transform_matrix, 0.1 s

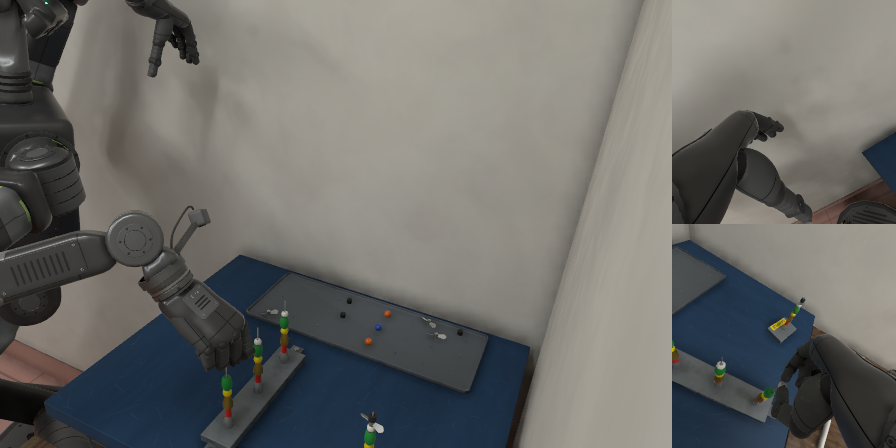R 191 -586 151, 13 11 -99, 51 -86 -3, 1, tips 17 34 107, 19 55 109, 7 44 68, -10 41 61, -21 40 55. L 297 -96 469, 1 10 -99, -85 -52 -6, 96, tips 15 12 123, 21 -106 124, 4 -106 125, -13 -107 122, -28 -104 102. Base. Camera -30 -1172 693, 50 74 -45, 84 -54 6
right matrix: 0.849 0.512 0.129 0.191 0.500 -0.858 0.114 -0.586 0.169 -0.032 -0.985 0.151; gripper: 0.001; thumb: 0.017 0.034 0.107; index: 0.019 0.055 0.109; middle: 0.007 0.044 0.068; ring: -0.010 0.041 0.061; little: -0.021 0.040 0.055
left matrix: 0.525 -0.851 0.010 0.297 -0.847 -0.521 0.103 -0.096 -0.083 -0.062 -0.995 0.469; gripper: 0.096; thumb: 0.015 0.012 0.123; index: 0.021 -0.106 0.124; middle: 0.004 -0.106 0.125; ring: -0.013 -0.107 0.122; little: -0.028 -0.104 0.102
base: 0.000 0.000 0.000

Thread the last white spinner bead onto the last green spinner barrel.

right matrix: 0.862 0.505 0.049 0.193 0.488 -0.851 0.192 -0.586 0.138 -0.142 -0.980 0.151; gripper: 0.000; thumb: 0.017 0.036 0.106; index: 0.019 0.051 0.106; ring: -0.010 0.041 0.060
left matrix: 0.525 -0.851 0.007 0.298 -0.847 -0.522 0.103 -0.096 -0.084 -0.061 -0.995 0.469
